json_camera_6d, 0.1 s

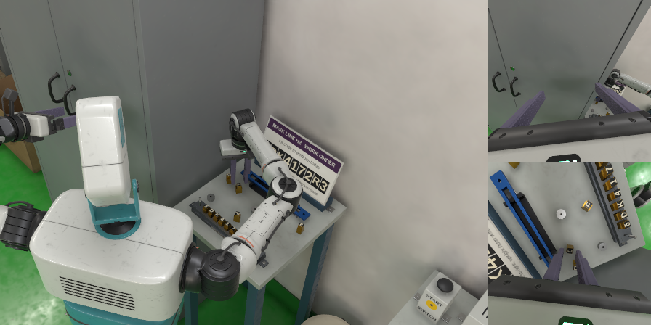R -16 55 1819, -5 70 72, -98 10 -16, 30. L -454 -133 1493, 56 -25 79, 83 13 -54, 128. Base. Camera 1405, 5 -70 -72
{"right": {"position": [-0.016, 0.055, 1.819], "rotation": [0.181, 0.710, -0.680, -0.982, 0.096, -0.161], "gripper": 0.030}, "left": {"position": [-0.454, -0.133, 1.493], "rotation": [-0.034, -0.960, -0.279, 0.831, 0.128, -0.541], "gripper": 0.128}, "base": [0.000, 0.000, 0.000]}

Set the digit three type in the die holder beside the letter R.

{"right": {"position": [-0.015, 0.058, 1.821], "rotation": [0.180, 0.711, -0.680, -0.983, 0.095, -0.160], "gripper": 0.030}, "left": {"position": [-0.454, -0.132, 1.493], "rotation": [-0.034, -0.960, -0.279, 0.831, 0.128, -0.541], "gripper": 0.128}, "base": [0.000, 0.000, 0.000]}
